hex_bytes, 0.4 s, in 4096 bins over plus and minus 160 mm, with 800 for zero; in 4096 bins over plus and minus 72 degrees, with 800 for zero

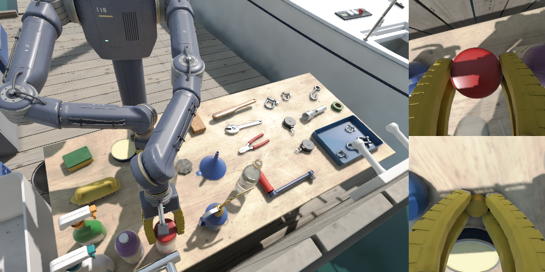R -137 839 498, 0 100 0, -9 0 -100, 18. L -27 694 162, 14 91 -38, -94 0 -34, 59. Camera 1748, 10 80 59, 99 -12 0

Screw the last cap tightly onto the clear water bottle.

7FF800800800800800E7F7FF8018058008008004B1
